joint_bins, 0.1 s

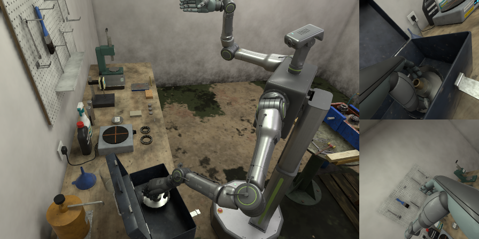R joints 81 21 100 44 -80 102, 705 -7 827, 20 98 -4, 98 -20 2, 114, tips 18 -13 147, 25 124 148, 5 125 149, -15 125 145, -33 123 122. L joints -23 67 106 29 -45 55, 418 693 46, 6 4 -100, -87 -48 -7, 71, tips 18 -11 148, 29 -100 149, 8 -100 149, -12 -48 78, -26 -46 71. Torso joints 897. Camera -31 1230 1125, 41 -66 -62, -83 -56 5

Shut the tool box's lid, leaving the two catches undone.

128 128 128 128 128 128 255 128 128 128 128 128 128 128 128 128 128 128 128 128 128 128 126 133 133 124 126 138 158 128 128 128 128 128 128 128 128 128 128 128 128 128 128 128 128
